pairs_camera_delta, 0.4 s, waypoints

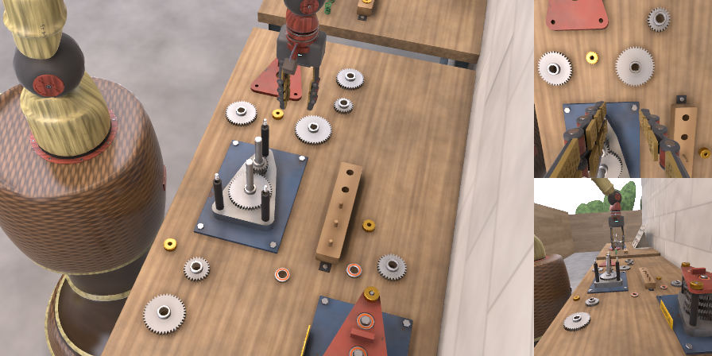R 68 -174 1383, 0 60 80, 96 22 -16, 44. Camera 2018, 0 -59 -80

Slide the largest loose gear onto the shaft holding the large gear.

position x=+40 y=+10 z=+86 rotation rx=+0.7 ry=+0.8 rz=+0.0
